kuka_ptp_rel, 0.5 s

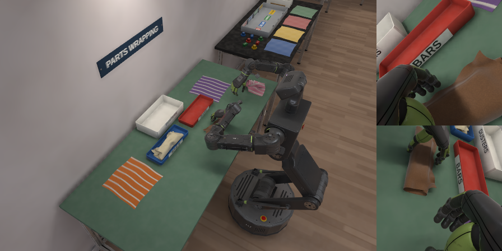R joints 77 68 -61 113 99 -81 -15, 413 -258 137, -9 -15 -99, 50 85 -17, 37, tips 15 21 124, 21 73 125, 4 73 125, -12 74 121, -28 75 109. L joints 76 19 -86 113 41 -92 84, 441 -20 31, 0 1 -100, -99 13 0, 83, tips 15 2 125, 21 -96 126, 4 -95 126, -13 -96 122, -27 -94 107. Torso joints 343. Base. Camera -76 1225 1407, 37 -58 -73, -85 -52 -1

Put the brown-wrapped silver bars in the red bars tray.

R: PTP_REL {A1 0.10, A2 -0.04, A3 0.03, A4 -0.02, A5 0.05, A6 -0.10, A7 0.04}
R: GRIP(37.4)
L: PTP_REL {A1 -0.65, A2 0.05, A3 -0.72, A4 -0.21, A5 -0.93, A6 0.62, A7 0.28}
L: GRIP(77.2)
L: SET_thumb({thumb_x -0.1, thumb_y -4.7, thumb_z 0.0})
L: SET_index({index_x 0.0, index_y 5.2, index_z 0.0})
L: SET_middle({middle_x -0.1, middle_y 4.8, middle_z 0.1})
L: SET_ring({ring_x 0.0, ring_y 6.2, ring_z 0.0})
L: SET_little({little_x 0.8, little_y 8.9, little_z 3.4})
